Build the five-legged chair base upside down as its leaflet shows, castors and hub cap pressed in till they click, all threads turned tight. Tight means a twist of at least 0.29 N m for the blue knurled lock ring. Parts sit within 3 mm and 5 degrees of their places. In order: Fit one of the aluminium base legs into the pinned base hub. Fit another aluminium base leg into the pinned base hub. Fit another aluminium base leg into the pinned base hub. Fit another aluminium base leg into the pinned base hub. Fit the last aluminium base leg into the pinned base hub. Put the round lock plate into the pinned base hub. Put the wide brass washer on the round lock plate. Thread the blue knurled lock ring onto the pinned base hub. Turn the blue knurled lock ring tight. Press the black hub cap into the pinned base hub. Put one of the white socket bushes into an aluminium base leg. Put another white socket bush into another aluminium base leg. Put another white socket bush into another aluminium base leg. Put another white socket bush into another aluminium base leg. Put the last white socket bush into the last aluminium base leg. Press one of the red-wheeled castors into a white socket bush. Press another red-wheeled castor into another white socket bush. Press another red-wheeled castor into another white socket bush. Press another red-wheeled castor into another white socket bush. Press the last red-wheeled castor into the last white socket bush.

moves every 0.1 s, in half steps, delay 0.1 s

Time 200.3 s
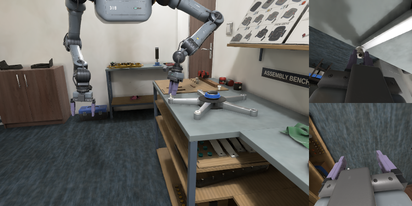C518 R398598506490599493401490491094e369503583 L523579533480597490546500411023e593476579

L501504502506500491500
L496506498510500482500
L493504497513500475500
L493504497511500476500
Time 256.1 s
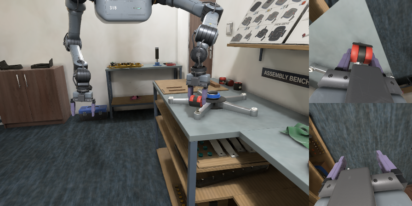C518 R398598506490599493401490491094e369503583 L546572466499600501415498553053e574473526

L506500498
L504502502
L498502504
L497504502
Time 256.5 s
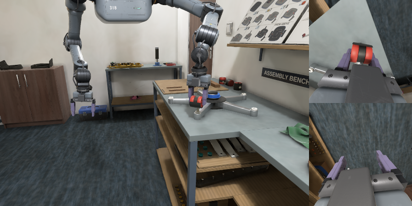C518 R398598506490599493401490491094e369503583 L546573466499600501415498553053e574473526

L499506498
L500516500503500501500
L500526500
L499528503
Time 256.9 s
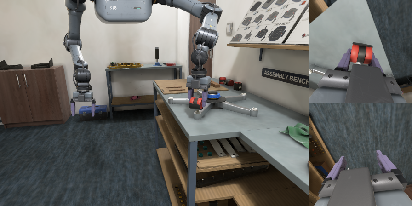C518 R398598506490599493401490491094e369503583 L546576466499600502415498553053e573474525

L499526506
L498528511
L498536515501500502500
L498540515
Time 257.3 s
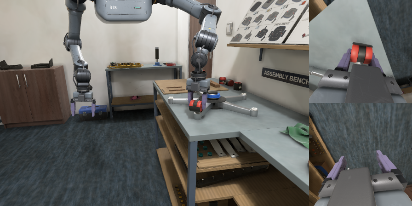C518 R399598506490599493401490491094e369503583 L546578466499600502415498553053e571475525

hold
hold
L495502503500500500500
hold
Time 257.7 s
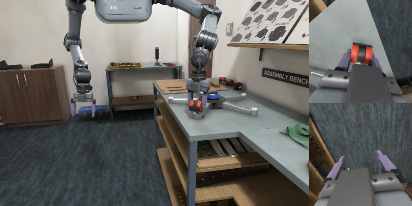C518 R399598505490599493401490491094e369503583 L546578466499600501415498553053e572475525

hold
hold
hold
L498500501502498499500
L500498500
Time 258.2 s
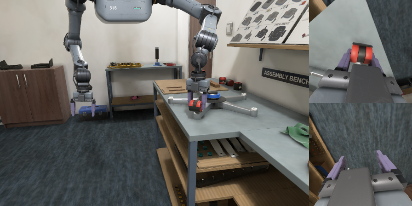C518 R398598506490599493401490491094e369503583 L545578466499600501416498553053e572475526

hold
hold
R500502500
hold
L500498500502498499511
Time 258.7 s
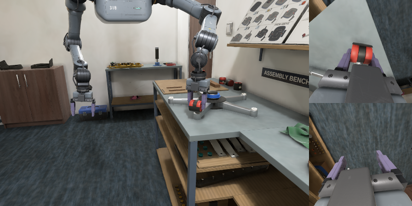C518 R398598506490599493401490491094e369503583 L545578466499600501416498553053e572475525

hold
hold
hold
hold
L501500502
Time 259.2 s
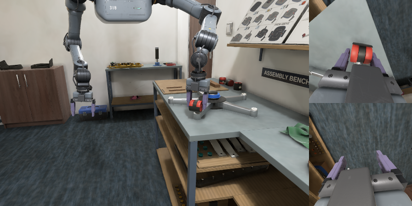C518 R398598506490599493401490491094e369503583 L545577466499600501415498553064e572475525

L501498502
L500480500
L502460499
L502448499
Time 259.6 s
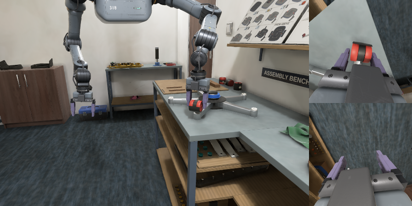C518 R398598506490599493401490491094e369503583 L545575466499600502415498553064e572474525

L500442500
L499434498e519456493
L501432497e520438487
L503442498e515446490
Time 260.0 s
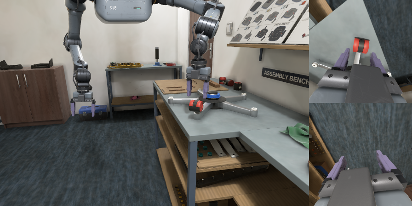C518 R398598506490599493401490491094e369503583 L545562466499600501415498553064e577468525

L501460502e509462492
L498480501e504480495
Le501494497
L500500500
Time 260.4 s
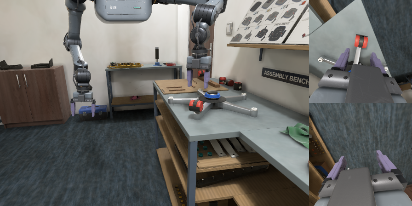C518 R398598506490599493401490491094e369503583 L546553465499600502415498553064e579459524

hold
B499500501
B490501506
B476501515
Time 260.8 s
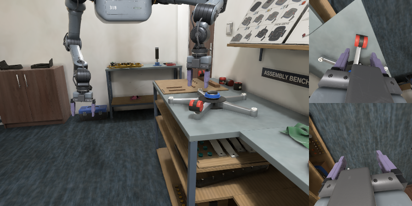C518 R398598506490599493401490490094e369503583 L546553466499600502415498552064e579459524

B463502524
B457502528
B461502525
B474501516
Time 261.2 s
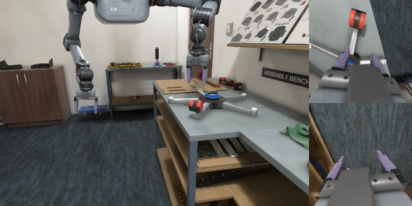C518 R399599519491599493402490483094e364503591 L549553489499600502411498546064e578459546

hold
hold
hold
hold
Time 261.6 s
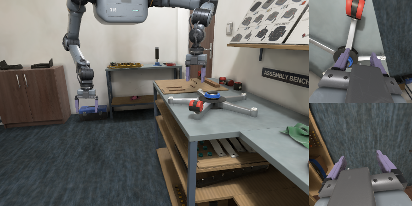C518 R398598521491599492402490481094e362503595 L549553494499600501410498545064e577459556

hold
hold
hold
L508494528500498500500e520482520
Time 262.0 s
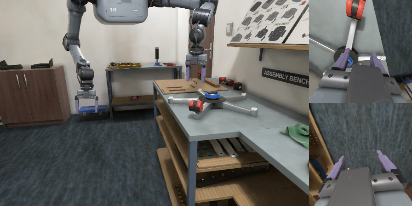C518 R398598521491599492402490481094e362503595 L549553494499600502411498545064e577459556

L518488562500494500500e540474548
L527482592500492500500e552478578
L531482608497490499500
L533482619497490499500
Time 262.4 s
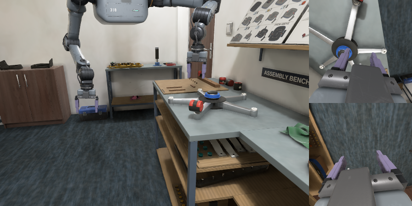C518 R398598521491599492402490481094e362503595 L553550510499600501409499540064e584455566

L533484623500490500500
L536486624500490500500
L535486622500490500500
L534488625500490500500
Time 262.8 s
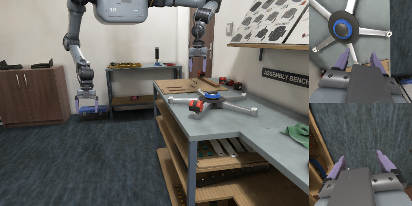C518 R398598521491599492402490481094e362503595 L561546537500600499406500533064e594451593

L536492624498490501500
L536496624498490501500
L536496624500490500503
L534498625500490500500
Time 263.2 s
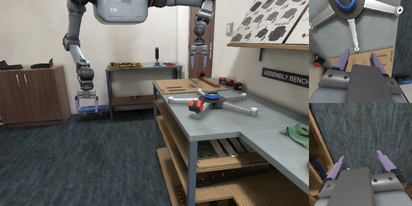C518 R398598521491599492402490481094e362503595 L569544565500600498403500525064e593443624

L534500625500490500500e446448624
L534500625500490500500e435448617
L535500622497490499500e428446603
L536500624497490499500e422448590
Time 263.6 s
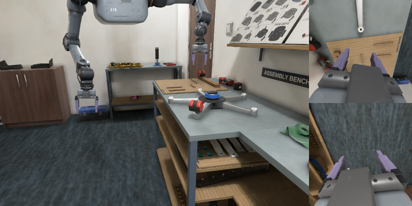C518 R398598521491599492402490481094e362503595 L576544593500600497402500518067e581431651

L537500626500490500500e424454574
L537500626500490500500e429458559
L536502624497490499500
L534506625497490499500
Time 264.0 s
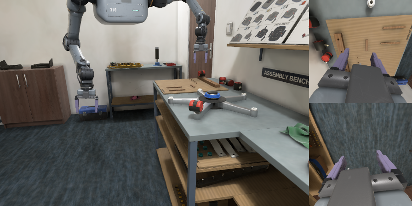C518 R398598521491599492402490481094e362503595 L584544621500600496401501510067e564421668

L534510625500490500500
L535514622500490500500e466496521
L537518621497490499503
L534524621497490499500
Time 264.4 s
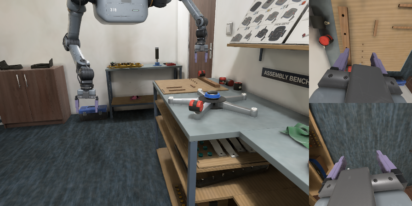C518 R398598521491599492402490481094e362503595 L592547649500600495400501502067e554416674

L534526621500490500500
L536532620500492500500
L533536619500492500500
L531538613500490500500
